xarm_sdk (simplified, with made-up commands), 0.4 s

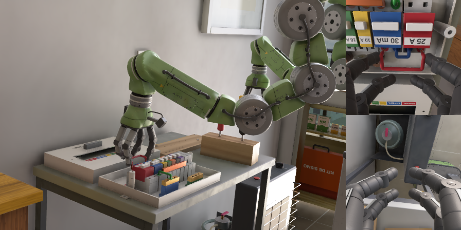R 439 -372 965, 0 0 -100, -98 -18 0, 14, tips 19 -15 146, 18 15 147, -18 15 147, -18 -16 147. L 429 389 923, 10 -1 -100, 1 100 -1, 60, tips 18 36 146, 18 -40 146, -18 -19 144, -18 19 144. Base. Camera -371 1343 1313, 57 -80 -21, -80 -59 8
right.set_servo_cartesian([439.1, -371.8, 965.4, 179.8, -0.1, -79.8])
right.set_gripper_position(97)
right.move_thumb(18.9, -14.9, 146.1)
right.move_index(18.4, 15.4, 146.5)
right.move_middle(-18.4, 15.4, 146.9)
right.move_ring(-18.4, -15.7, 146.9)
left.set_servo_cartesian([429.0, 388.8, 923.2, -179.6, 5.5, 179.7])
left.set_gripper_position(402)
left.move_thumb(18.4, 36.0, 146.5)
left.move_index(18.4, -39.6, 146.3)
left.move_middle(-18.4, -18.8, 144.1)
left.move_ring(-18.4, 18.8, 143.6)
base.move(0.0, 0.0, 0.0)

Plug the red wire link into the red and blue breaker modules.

right.set_servo_cartesian([439.0, -371.9, 965.4, 179.8, -0.1, -79.8])
right.set_gripper_position(95)
right.move_thumb(18.9, -14.9, 145.9)
right.move_index(18.4, 14.8, 146.3)
right.move_middle(-18.4, 15.9, 146.6)
right.move_ring(-18.4, -15.5, 146.9)
left.set_servo_cartesian([428.5, 388.0, 918.7, -179.5, 6.5, 179.7])
left.set_gripper_position(302)
left.move_thumb(18.4, 24.8, 144.8)
left.move_index(18.4, -21.6, 144.1)
left.move_middle(-18.4, -18.5, 144.0)
left.move_ring(-18.4, 19.2, 144.0)
base.move(0.0, -0.1, 0.0)
